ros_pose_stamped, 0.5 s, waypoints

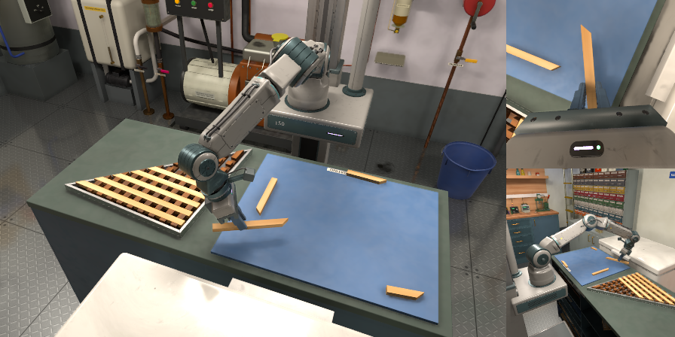R 677 -13 78, -21 35 -91, 89 45 -3, 18. Base. Camera 1286 243 791, -73 -27 -63, -35 94 0
pose: {position: {x: 0.6772, y: -0.0131, z: 0.0778}, orientation: {x: -0.517, y: -0.830, z: -0.096, w: 0.185}}
gripper: {position: 0.0177}
base: {forward: 0.0000, left: 0.0000, turn_left: 0.000}

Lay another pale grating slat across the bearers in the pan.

pose: {position: {x: 0.6357, y: -0.0678, z: 0.0781}, orientation: {x: -0.234, y: -0.949, z: -0.021, w: 0.210}}
gripper: {position: 0.0000}
